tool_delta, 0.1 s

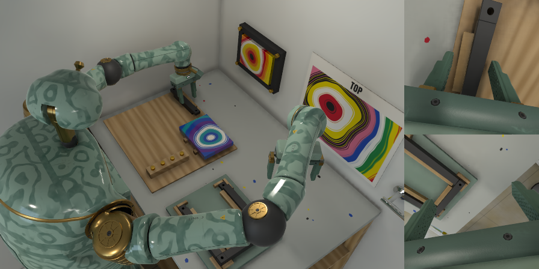R 249 865 643, -1 100 -1, 100 1 -4, 110. L -59 1066 1191, 11 98 -16, -80 -1 -60, 52. Base. Camera 1118, 0 74 68, 100 0 0

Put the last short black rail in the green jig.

R500500500500500500500 L496500519500500500500 B500500500
